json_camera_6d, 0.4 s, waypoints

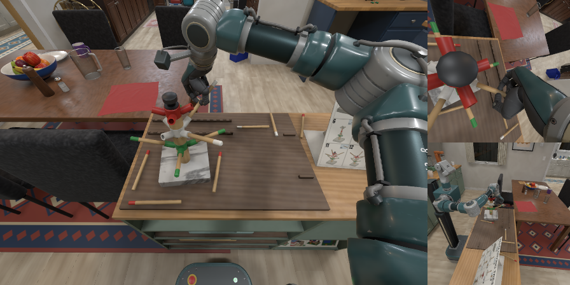R -38 -116 502, 27 72 64, -61 -39 69, 0, tips 18 35 106, 19 56 108, 6 45 63, -10 42 56, -22 42 51. Base. Head 0 50. Camera 535, 0 -64 -77
{"arm": {"position": [-0.038, -0.116, 0.502], "rotation": [-0.747, 0.577, -0.329, -0.607, -0.391, 0.692], "gripper": 0.000, "thumb": [0.018, 0.035, 0.106], "index": [0.019, 0.056, 0.108], "middle": [0.006, 0.045, 0.063], "ring": [-0.010, 0.042, 0.056], "little": [-0.022, 0.042, 0.051]}, "base": [0.000, 0.000, 0.000], "head": [-0.001, 0.873]}

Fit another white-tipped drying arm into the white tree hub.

{"arm": {"position": [-0.040, -0.113, 0.502], "rotation": [-0.747, 0.577, -0.330, -0.607, -0.390, 0.692], "gripper": 0.001, "thumb": [0.019, 0.043, 0.103], "index": [0.020, 0.049, 0.104], "middle": [0.006, 0.045, 0.063], "ring": [-0.010, 0.041, 0.057], "little": [-0.021, 0.042, 0.052]}, "base": [0.000, 0.000, 0.000], "head": [-0.003, 0.872]}
